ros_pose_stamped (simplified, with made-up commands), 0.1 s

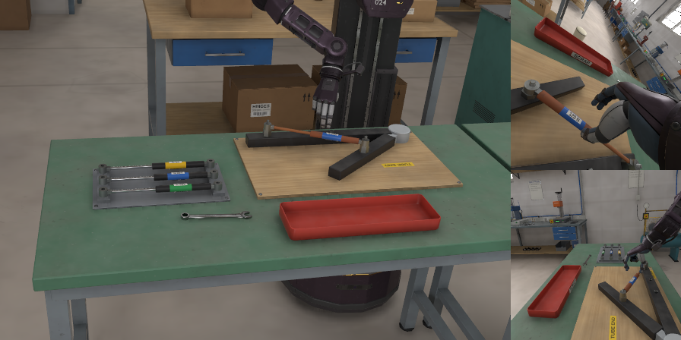R 492 -245 108, 0 0 -100, 94 -34 0, 44, tips 13 13 104, 20 69 106, 5 70 105, -9 34 56, -17 33 50. Base. Camera 2115 -644 843, -87 11 -48, 9 99 6
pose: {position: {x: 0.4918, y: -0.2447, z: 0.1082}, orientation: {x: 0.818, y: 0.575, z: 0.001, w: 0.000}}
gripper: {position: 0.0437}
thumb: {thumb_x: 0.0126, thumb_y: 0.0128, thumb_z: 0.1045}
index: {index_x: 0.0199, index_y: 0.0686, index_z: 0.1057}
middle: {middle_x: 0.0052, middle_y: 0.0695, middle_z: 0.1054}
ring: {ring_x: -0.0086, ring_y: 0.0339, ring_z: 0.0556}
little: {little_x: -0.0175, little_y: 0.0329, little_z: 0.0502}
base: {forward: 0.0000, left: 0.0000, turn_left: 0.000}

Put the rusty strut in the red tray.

pose: {position: {x: 0.4916, y: -0.2451, z: 0.0997}, orientation: {x: 0.818, y: 0.575, z: 0.001, w: 0.001}}
gripper: {position: 0.0309}
thumb: {thumb_x: 0.0126, thumb_y: 0.0172, thumb_z: 0.1044}
index: {index_x: 0.0199, index_y: 0.0613, index_z: 0.1057}
middle: {middle_x: 0.0052, middle_y: 0.0601, middle_z: 0.1054}
ring: {ring_x: -0.0087, ring_y: 0.0332, ring_z: 0.0551}
little: {little_x: -0.0175, little_y: 0.0331, little_z: 0.0497}
base: {forward: 0.0001, left: 0.0000, turn_left: 0.000}
